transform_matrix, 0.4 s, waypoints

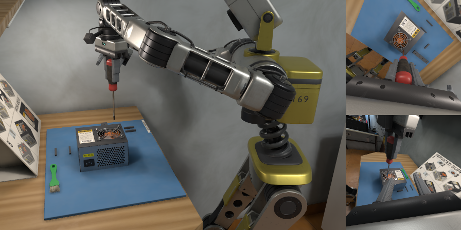R 533 -144 271, 16 93 -33, 88 2 48, 52. L 491 -17 273, 0 0 -100, 70 -72 0, 29. Base. Camera 268 1058 612, 3 -92 -40, -100 -4 2
right matrix: -0.455 0.876 0.161 0.533 0.370 0.022 0.929 -0.144 0.810 0.482 -0.334 0.271; gripper: 0.052
left matrix: 0.717 0.697 0.002 0.491 0.697 -0.717 0.002 -0.017 0.003 0.000 -1.000 0.273; gripper: 0.029
base: 0.000 0.000 0.000

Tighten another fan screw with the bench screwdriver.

right matrix: -0.455 0.876 0.161 0.533 0.369 0.020 0.929 -0.144 0.811 0.482 -0.333 0.271
left matrix: 0.019 1.000 0.001 0.479 1.000 -0.019 0.003 -0.021 0.003 0.001 -1.000 0.261; gripper: 0.019
